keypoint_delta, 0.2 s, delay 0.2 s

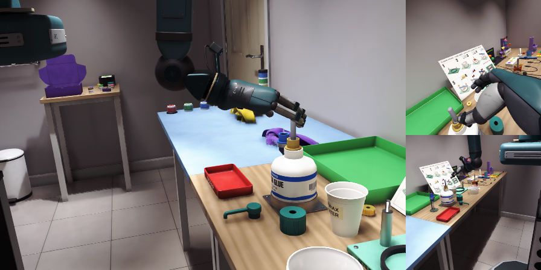R 150 188 752, 63 58 52, 64 0 -77, 65, tips 15 7 125, 21 87 126, 4 86 125. Base. Camera 414, -2 28 96, 100 7 0

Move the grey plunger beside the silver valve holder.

R505502520489498508500499506t500500500m500501500 B500500500
